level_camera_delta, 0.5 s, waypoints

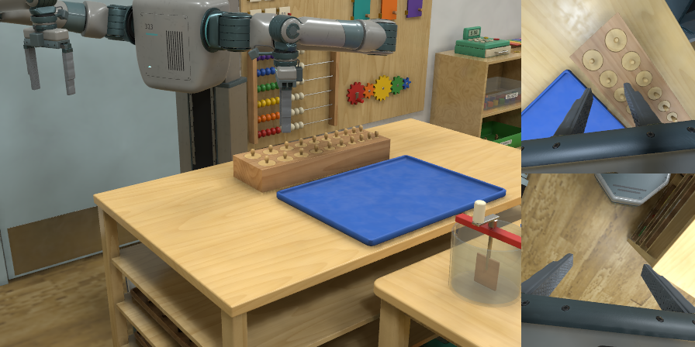R -595 415 1809, 0 100 0, 87 0 -50, 128. L 61 504 1712, 0 100 -1, -5 1 100, 58. Base. Camera 1432, 0 35 94, 100 1 0

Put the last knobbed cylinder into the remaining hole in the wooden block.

R500500500 L500461500501500500570 B500500500
